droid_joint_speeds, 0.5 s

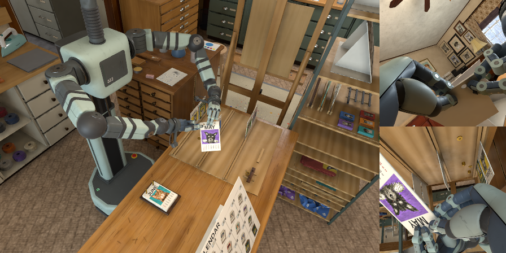R joints 92 24 57 100 -11 11 138, 547 86 262, 79 61 8, -38 58 -72, 0, tips 13 36 105, 19 46 105, 5 45 106, -8 28 54. L joints 91 45 41 83 -48 -21 -75, 575 117 271, 28 -73 -62, -42 49 -76, 0, tips 13 -33 104, 20 -42 106, 6 -43 105, -8 -37 47. Torso joints 822. Base. Camera 915 -620 1048, -37 61 -71, 83 55 4

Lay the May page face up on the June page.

[-0.02, 0.05, -0.03, 0.02, -0.04, -0.03, -0.05, 1.00, 0.000, 0.000, 0.000, 0.000, 0.000, 0.000, 0.000, 0.000, 0.000, 0.000, 0.000, 0.000, -0.02, -0.04, 0.00, 0.01, 0.00, 0.05, -0.03, 0.98, -0.003, 0.029, 0.010, 0.003, -0.019, 0.007, 0.002, -0.013, 0.005, 0.000, 0.000, 0.000, 0.000, 0.000, 0.000, 0.000]
